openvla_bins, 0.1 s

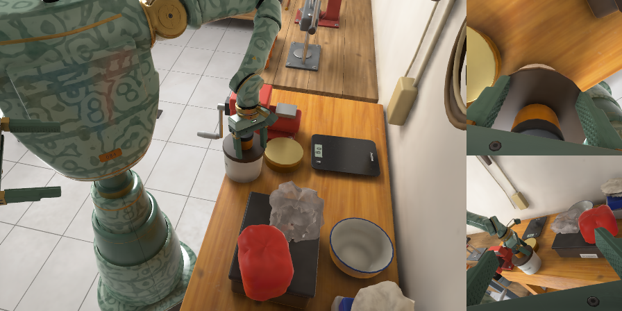R -293 4 587, 92 -3 40, 22 87 -45, 110. L 53 -20 1066, 9 80 59, -85 37 -37, 76. Camera 878, 1 -70 -72

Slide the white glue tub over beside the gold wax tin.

128 128 128 128 128 128 255 128 121 134 128 128 128 177
